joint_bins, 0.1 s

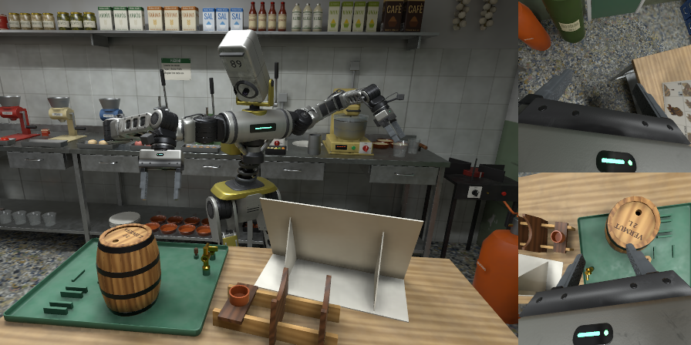R joints 84 100 -69 122 -103 84 50, 372 -473 1085, 41 -22 -88, -47 -88 0, 75. L joints 46 111 -27 123 -96 74 52, 376 473 1167, 55 29 -79, 47 -89 0, 110. Torso joints 443. Base. Camera 1211 -661 1403, -82 48 -29, 50 86 2

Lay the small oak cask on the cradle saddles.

128 128 128 128 128 128 128 173 127 127 129 127 127 128 128 255 128 113 129 117
